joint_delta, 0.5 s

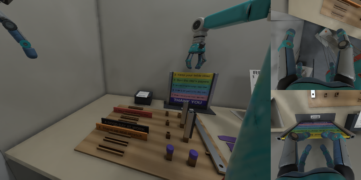R joints -17 105 13 66 106 -91 -6, 298 -730 275, 1 0 -100, 94 -33 1, 42, tips 0 -29 123, 27 0 123, 0 27 123, -27 0 123. L joints 101 27 -65 86 -78 100 -8, 419 6 325, 0 0 -100, 0 -100 0, 126, tips 0 73 123, 73 0 123, 0 -73 123, -73 0 123. Torso joints 452. Base. Head -46 17. Camera 142 -67 311, 66 -69 -30, -72 -70 0

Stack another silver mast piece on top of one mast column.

R376364792719369387747505t500499500i503500501m500504500r497500500 L501500501499501501500500 T499 B500500500
